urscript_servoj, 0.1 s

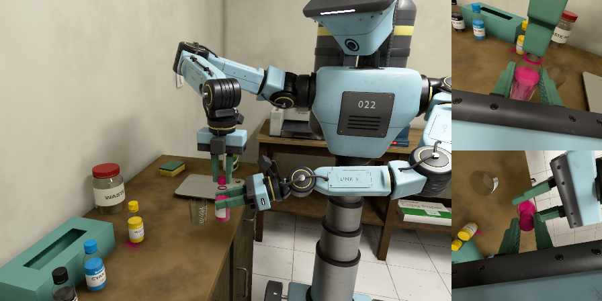R joints -42 115 40 114 105 -78 -140, 384 -360 181, -1 0 -100, 2 100 0, 22. L joints 63 -16 -93 68 28 -13 38, 384 -364 116, 21 -94 -26, -98 -22 0, 36. Torso joints 329. Camera 1060 -183 500, -91 -23 -33, -24 97 0
servoj([-0.7396, 2.0081, 0.6894, 1.9940, 1.8314, -1.3590, -2.4384]) # right
rq_move(204) # right
servoj([1.1059, -0.2727, -1.6173, 1.1859, 0.4883, -0.2233, 0.6594]) # left
rq_move(171) # left
set_torso([0.329])

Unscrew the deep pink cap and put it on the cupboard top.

servoj([-0.7411, 2.0092, 0.6901, 1.9945, 1.8316, -1.3577, -2.4535]) # right
rq_move(255) # right
servoj([1.1049, -0.2715, -1.6154, 1.1889, 0.4854, -0.2236, 0.6587]) # left
rq_move(194) # left
